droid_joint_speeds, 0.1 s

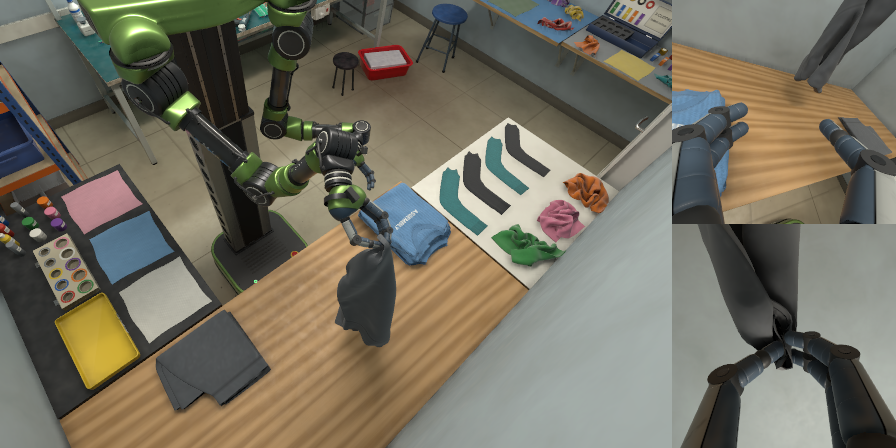R joints -23 49 99 -55 -89 -77, 776 -63 1482, 92 10 -38, -11 99 0, 0, tips 0 -8 143, 12 9 145, -12 9 146. L joints 48 -19 112 88 -110 30, 428 261 1076, 85 -39 -34, -29 -90 32, 79, tips 0 49 145, 12 -47 146, -12 -47 146. Torso joints 775. Base. Camera 982 -423 2160, -37 39 -84, 65 76 7

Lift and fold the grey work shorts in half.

[0.00, 0.19, -0.05, 0.00, -0.08, -0.12, 1.00, 0.000, 0.000, 0.000, 0.000, 0.000, 0.000, 0.000, 0.000, 0.000, 0.00, 0.00, -0.02, -0.01, 0.00, -0.02, 0.37, 0.000, 0.000, 0.000, 0.000, 0.000, 0.000, 0.000, 0.000, 0.000, -0.088, 0.000, 0.000, 0.00]
